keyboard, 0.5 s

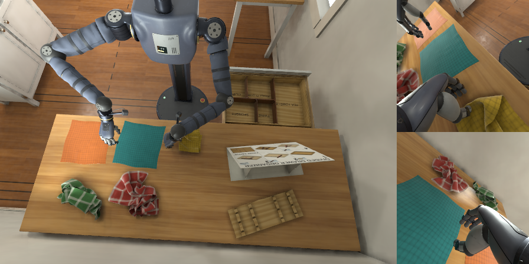R -443 985 282, 0 100 -3, -14 -3 -99, 39, tips 15 20 125, 21 73 125, 4 74 125, -13 74 122, -28 76 109. L -115 1024 275, 34 94 -2, 94 -34 -5, 30, tips 15 -24 124, 21 -69 126, 4 -70 125, -13 -70 122, -28 -72 109. Base. Camera 1202, 1 95 30, 100 -1 0

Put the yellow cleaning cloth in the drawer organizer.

R> x1 L> a3 r35 s6
